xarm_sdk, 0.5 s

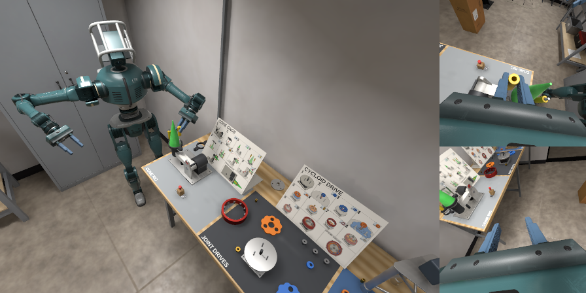R 434 -353 299, 67 46 -58, 56 -83 0, 53. L 534 170 301, 21 -74 -64, -96 -26 -1, 19. Base. Camera 1490 -184 1088, -61 41 -67, 52 85 5
right.set_servo_cartesian([434.3, -353.1, 298.8, 179.9, -54.7, 34.5])
right.set_gripper_position(406)
left.set_servo_cartesian([533.9, 169.6, 300.9, -179.5, -50.2, -75.1])
left.set_gripper_position(146)
base.move(0.0, 0.0, 0.0)

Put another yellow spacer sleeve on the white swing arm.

right.set_servo_cartesian([434.0, -352.9, 298.8, 179.9, -54.7, 34.5])
left.set_servo_cartesian([533.8, 168.9, 293.6, -179.4, -50.2, -75.3])
left.set_gripper_position(72)
base.move(-0.1, 0.0, 0.0)
